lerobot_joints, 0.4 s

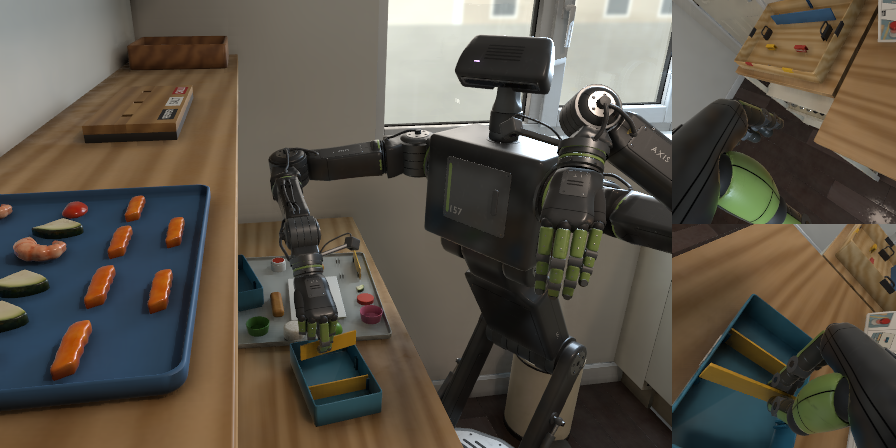R joints 83 39 -94 102 85 -45 -6, 474 -50 83, 2 1 -100, 38 93 1, 0, tips 15 38 124, 23 50 126, 6 54 125, -10 43 56, -22 42 51. L joints 110 70 -63 122 83 -116 68, 376 334 375, -1 1 -100, -90 -43 0, 96, tips 15 12 123, 21 -106 124, 4 -106 125, -13 -107 122, -28 -104 102. Torso joints 454. Base. Camera 1046 678 740, -59 -71 -40, -77 64 0
{"right_j1.pos": 82.8, "right_j2.pos": 39.4, "right_j3.pos": -94.3, "right_j4.pos": 102.1, "right_j5.pos": 85.4, "right_j6.pos": -44.8, "right_j7.pos": -5.8, "right_grip.pos": 0, "right_thumb_x.pos": 14.6, "right_thumb_y.pos": 38.1, "right_thumb_z.pos": 124.3, "right_index_x.pos": 23.4, "right_index_y.pos": 50.1, "right_index_z.pos": 125.5, "right_middle_x.pos": 6.2, "right_middle_y.pos": 53.6, "right_middle_z.pos": 125.1, "right_ring_x.pos": -10.0, "right_ring_y.pos": 43.1, "right_ring_z.pos": 55.9, "right_little_x.pos": -21.9, "right_little_y.pos": 42.1, "right_little_z.pos": 50.9, "left_j1.pos": 109.7, "left_j2.pos": 69.8, "left_j3.pos": -62.7, "left_j4.pos": 122.2, "left_j5.pos": 82.7, "left_j6.pos": -115.9, "left_j7.pos": 68.4, "left_grip.pos": 100, "left_thumb_x.pos": 15.0, "left_thumb_y.pos": 12.0, "left_thumb_z.pos": 123.1, "left_index_x.pos": 21.1, "left_index_y.pos": -105.7, "left_index_z.pos": 124.2, "left_middle_x.pos": 4.0, "left_middle_y.pos": -106.2, "left_middle_z.pos": 125.3, "left_ring_x.pos": -12.6, "left_ring_y.pos": -106.9, "left_ring_z.pos": 121.5, "left_little_x.pos": -28.1, "left_little_y.pos": -104.4, "left_little_z.pos": 102.2, "t1.pos": 453.8, "forward.pos": 0.0, "left.pos": 0.0, "turn_left.pos": 0.0}

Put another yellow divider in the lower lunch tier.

{"right_j1.pos": 81.7, "right_j2.pos": 38.4, "right_j3.pos": -94.3, "right_j4.pos": 100.1, "right_j5.pos": 86.7, "right_j6.pos": -44.6, "right_j7.pos": -8.7, "right_grip.pos": 0, "right_thumb_x.pos": 18.2, "right_thumb_y.pos": 49.0, "right_thumb_z.pos": 121.0, "right_index_x.pos": 22.9, "right_index_y.pos": 48.5, "right_index_z.pos": 124.3, "right_middle_x.pos": 6.2, "right_middle_y.pos": 48.6, "right_middle_z.pos": 122.1, "right_ring_x.pos": -10.1, "right_ring_y.pos": 43.3, "right_ring_z.pos": 55.8, "right_little_x.pos": -21.6, "right_little_y.pos": 42.1, "right_little_z.pos": 50.8, "left_j1.pos": 109.6, "left_j2.pos": 69.8, "left_j3.pos": -62.7, "left_j4.pos": 122.1, "left_j5.pos": 82.7, "left_j6.pos": -115.8, "left_j7.pos": 68.4, "left_grip.pos": 100, "left_thumb_x.pos": 15.0, "left_thumb_y.pos": 12.0, "left_thumb_z.pos": 123.1, "left_index_x.pos": 21.1, "left_index_y.pos": -105.6, "left_index_z.pos": 124.2, "left_middle_x.pos": 4.0, "left_middle_y.pos": -106.2, "left_middle_z.pos": 125.3, "left_ring_x.pos": -12.6, "left_ring_y.pos": -106.9, "left_ring_z.pos": 121.5, "left_little_x.pos": -28.2, "left_little_y.pos": -104.4, "left_little_z.pos": 102.2, "t1.pos": 453.8, "forward.pos": -0.1, "left.pos": 0.1, "turn_left.pos": 0.0}
